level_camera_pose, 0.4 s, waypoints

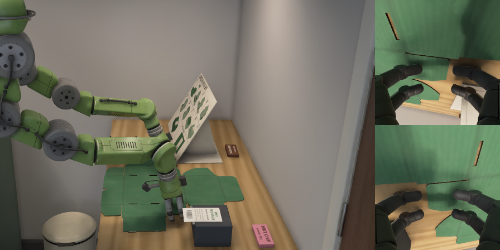R 1 856 1367, 23 96 17, -10 -15 98, 45, tips 18 -30 128, 18 31 130, -18 31 130, -18 -31 130. L -27 852 1678, 42 90 -10, -9 15 98, 44, tips 18 30 129, 18 -31 131, -18 -31 131, -18 31 131. Base. Camera 861, 2 37 93, 100 -4 0
R500714592523596517490485598045t500500500i500500500m500500500r500500500 L493713670542590490491515598044t500500500i500500500m500500500r500500500 B500500500

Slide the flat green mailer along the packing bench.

R497715593522596517490484598047t500498504 L490713667542590490490516598048t500501502r500499500
